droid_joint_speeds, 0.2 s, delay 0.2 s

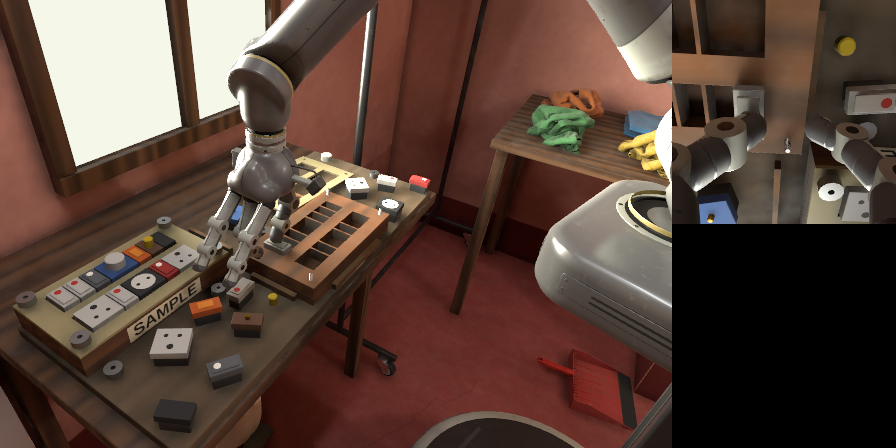R joints -27 41 8 99 -20 47 -80, 532 313 96, 0 1 -100, -29 96 1, 28, tips 0 -25 174, 30 124 157, 0 26 178, -30 124 157. Torso joints 768. Camera 4 662 566, 59 -57 -57, -66 -75 7

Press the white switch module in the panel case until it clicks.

[0.00, 0.01, 0.00, 0.00, 0.00, -0.02, 0.00, 0.71, 0.000, -0.011, 0.006, 0.000, 0.000, 0.000, 0.000, 0.000, 0.000, 0.000, 0.000, 0.000, 0.000]
